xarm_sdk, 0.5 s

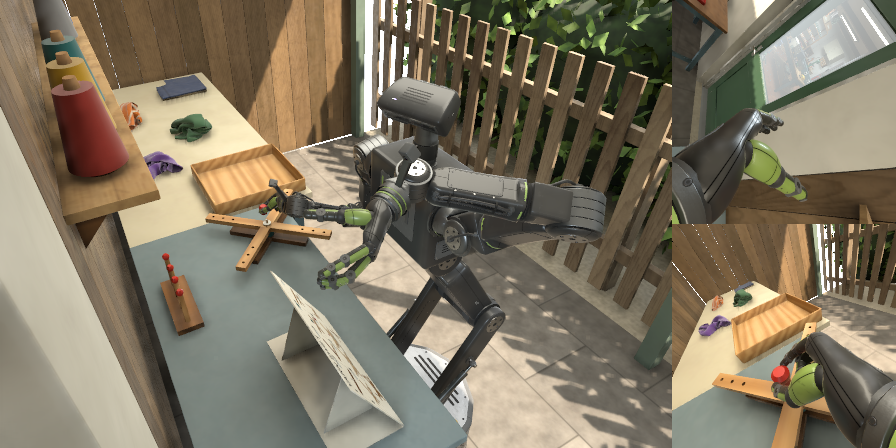R 308 -510 138, 59 -55 -59, -68 -73 0, 15, tips 15 27 124, 16 69 125, 6 45 63, -10 42 56, -22 42 51. L 486 334 649, 97 -26 -2, -24 -91 33, 96, tips 15 12 123, 21 -106 124, 4 -106 125, -13 -107 122, -28 -104 102. Base. Camera 735 893 1151, -36 -71 -60, -88 47 -2
right.set_servo_cartesian([307.8, -510.1, 137.9, 179.7, -53.6, -42.8])
right.set_gripper_position(131)
right.move_thumb(15.0, 27.3, 124.0)
right.move_index(16.0, 68.6, 125.3)
right.move_middle(6.4, 45.4, 62.6)
right.move_ring(-10.4, 42.2, 55.9)
right.move_little(-22.0, 41.9, 50.7)
left.set_servo_cartesian([485.6, 334.4, 648.5, 93.7, -70.9, 71.4])
left.set_gripper_position(850)
left.move_thumb(15.0, 12.0, 123.1)
left.move_index(21.1, -105.7, 124.2)
left.move_middle(4.0, -106.2, 125.3)
left.move_ring(-12.6, -106.9, 121.5)
left.move_little(-28.2, -104.4, 102.2)
base.move(0.0, 0.0, 0.0)

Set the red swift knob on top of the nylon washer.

right.set_servo_cartesian([297.5, -505.8, 124.1, 179.4, -53.7, -43.2])
right.set_gripper_position(0)
right.move_thumb(16.0, 39.5, 120.8)
right.move_index(17.4, 55.2, 122.1)
right.move_middle(6.4, 44.6, 63.1)
right.move_ring(-10.6, 42.4, 55.6)
right.move_little(-21.6, 41.9, 50.6)
left.set_servo_cartesian([485.8, 334.2, 648.4, 93.8, -71.0, 71.3])
